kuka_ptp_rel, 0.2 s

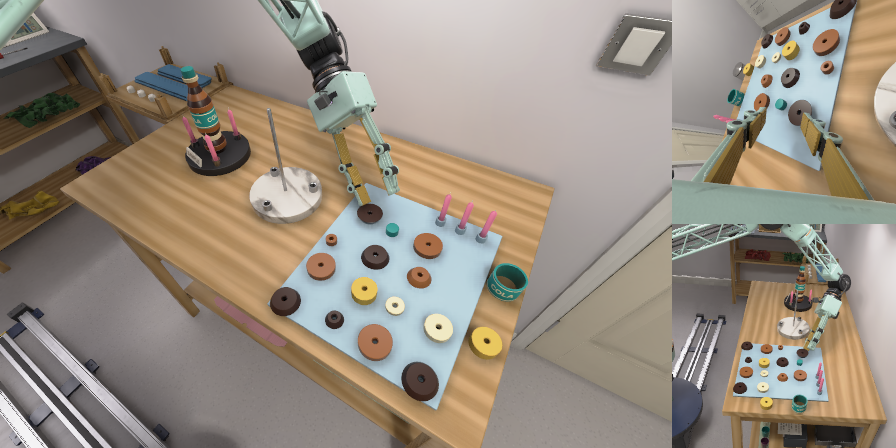R joints -9 64 74 -37 81 28, 843 -78 68, -38 -66 -65, -14 74 -66, 70. Torso joints 151. Camera 365 -294 567, 53 36 -76, 53 -85 -3

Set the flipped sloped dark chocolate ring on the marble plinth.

PTP_REL {A1 -0.06, A2 0.03, A3 0.01, A4 -0.11, A5 0.08, A6 -17.14}
